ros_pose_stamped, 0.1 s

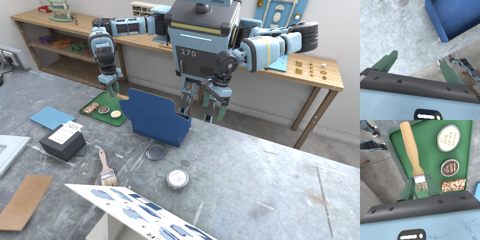R 499 -305 72, 0 0 -100, 100 -6 0, 30. L 505 217 143, 22 -5 -97, -69 -72 -12, 110. Base. Camera 1161 338 698, -67 -28 -69, -40 92 2
right_pose: {position: {x: 0.4993, y: -0.3054, z: 0.0722}, orientation: {x: -0.729, y: -0.684, z: -0.002, w: 0.002}}
right_gripper: {position: 0.0298}
left_pose: {position: {x: 0.5053, y: 0.2173, z: 0.1435}, orientation: {x: -0.920, y: 0.376, z: -0.114, w: 0.018}}
left_gripper: {position: 0.1098}
base: {forward: 0.0000, left: 0.0000, turn_left: 0.000}

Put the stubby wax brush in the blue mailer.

right_pose: {position: {x: 0.5064, y: -0.2512, z: 0.0932}, orientation: {x: -0.726, y: -0.687, z: -0.002, w: 0.002}}
right_gripper: {position: 0.0200}
left_pose: {position: {x: 0.5057, y: 0.2177, z: 0.1430}, orientation: {x: -0.920, y: 0.376, z: -0.113, w: 0.018}}
left_gripper: {position: 0.1100}
base: {forward: 0.0001, left: 0.0001, turn_left: 0.000}
